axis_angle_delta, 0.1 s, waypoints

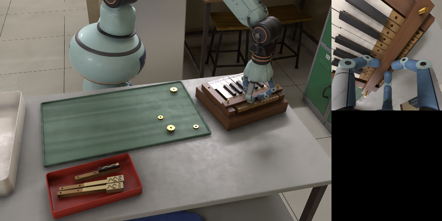R 470 -394 79, 1 -1 -100, 47 -88 1, 24, tips 0 -24 133, 15 11 131, -14 11 131. Base. Camera 192 -1398 818, -2 78 -63, 100 4 1

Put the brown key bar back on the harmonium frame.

position: 0.0 0.0 0.0; gripper: 2.3; thumb: 0.0 0.2 -0.2; index: 0.3 -0.1 0.0; middle: -0.3 -0.1 0.0
base: 0.0 0.0 0.0
